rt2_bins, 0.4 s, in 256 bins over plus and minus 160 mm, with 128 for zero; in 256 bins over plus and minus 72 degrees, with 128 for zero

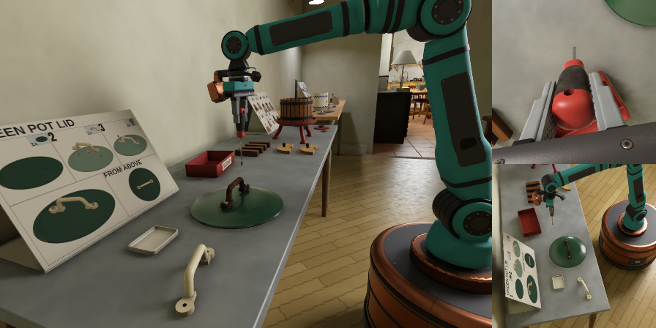R 686 -337 213, 1 -1 -100, 80 60 0, 31. Camera 924 527 319, -27 -92 -28, -96 29 -5

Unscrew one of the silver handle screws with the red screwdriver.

0 145 188 149 128 128 72 205
